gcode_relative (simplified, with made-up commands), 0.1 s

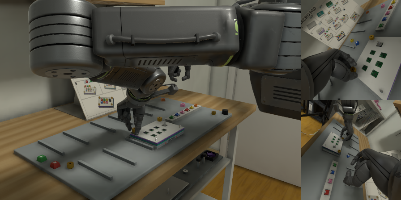R 442 -127 139, 0 0 -100, 34 94 0, 11, tips 15 23 90, 14 56 91, 6 36 62, -8 34 55, -18 33 50. L 431 117 49, 0 0 -100, -90 44 0, 17, tips 12 -23 105, 24 -51 106, 4 -55 105, -8 -34 53, -18 -34 48. Base. Camera -41 673 361, 58 -76 -30, -79 -61 3

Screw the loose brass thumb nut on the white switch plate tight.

T2 G91 G1 X0.0 Y0.0 Z0.0 A0.0 B0.0 C0.0 S14.8
T2 M100 (thumb) 0.0 -1.7 0.0
T2 M100 (index) -1.2 0.7 0.0
T2 M100 (middle) 0.2 1.8 0.0
